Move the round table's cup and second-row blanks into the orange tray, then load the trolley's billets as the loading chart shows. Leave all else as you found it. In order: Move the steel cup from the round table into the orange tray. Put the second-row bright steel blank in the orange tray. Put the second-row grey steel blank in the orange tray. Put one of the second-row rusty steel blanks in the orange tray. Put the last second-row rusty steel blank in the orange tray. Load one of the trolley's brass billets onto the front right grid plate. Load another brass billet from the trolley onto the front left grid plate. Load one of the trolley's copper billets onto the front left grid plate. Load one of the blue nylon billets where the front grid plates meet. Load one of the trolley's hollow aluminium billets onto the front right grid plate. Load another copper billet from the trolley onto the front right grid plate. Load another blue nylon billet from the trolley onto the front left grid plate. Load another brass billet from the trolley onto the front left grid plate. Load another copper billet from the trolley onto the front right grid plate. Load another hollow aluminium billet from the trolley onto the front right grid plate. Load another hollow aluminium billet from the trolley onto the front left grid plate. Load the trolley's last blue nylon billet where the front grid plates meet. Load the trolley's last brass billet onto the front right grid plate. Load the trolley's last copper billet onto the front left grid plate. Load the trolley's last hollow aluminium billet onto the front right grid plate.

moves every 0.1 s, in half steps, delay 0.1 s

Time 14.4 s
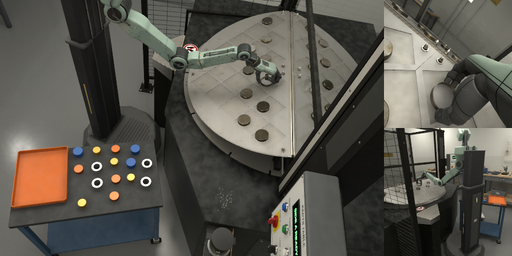C555 R642829564524597496597476491062t519513648i530594649m508593649r487551569e518808575

R501510499t502517499i500494500m500494499r500500501
R500500500t503530496i499488499m499488498
R493474501t504540492i499482498m499483496
R482446501t503539492i498481497r500501499
R452442491501508501500t503540491i498478496m500480494r500501498
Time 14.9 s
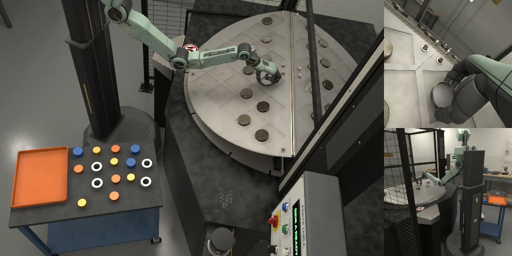C555 R641826564523597496597476491059t520516649i531595650m508593650r487551570e518808575

R421460479501516501500
R403486469503520503500
R395506463504524501500
R392518463503526503500
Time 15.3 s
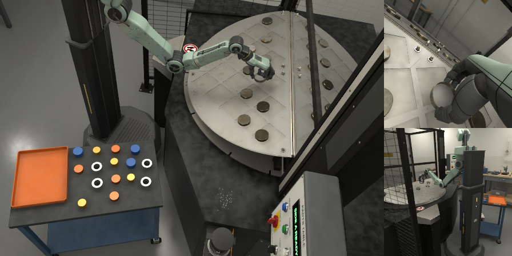C555 R624819559523597494595476478059t520515649i531594650m508592650r487551568e507819575

R390518462503526503500
R392516460504526504500
R390518459504526504500
R392518457504526504500
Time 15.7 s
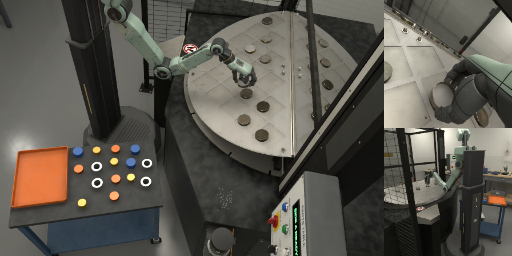C555 R600822550521597493589478459059t520515649i531594650m508592650r487551568e492829575

R393520453504526504500
R395520452504528504500
R396522447503528503500
R399522445503528503500
